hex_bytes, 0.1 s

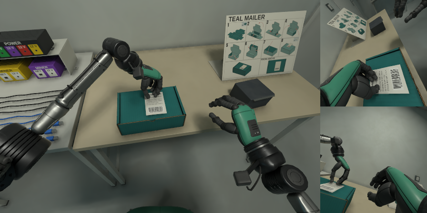R 165 346 275, -44 51 74, 3 -81 58, 17, tips 15 31 124, 20 62 125, 4 63 125, -13 63 122, -28 65 110. L -33 399 396, -5 100 -8, -86 -9 -50, 14, tips 15 -33 124, 21 -60 125, 4 -63 128, -12 -61 121, -27 -63 110. Base. Head 0 42. Camera 1278, 0 77 64, 100 0 0

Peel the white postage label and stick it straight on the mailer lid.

800800800800800800D318008008008008008008008008008008008008008008008608247DF7F880F821D4A8008008008008008007F67FD7F3800800800800800800800800800800800
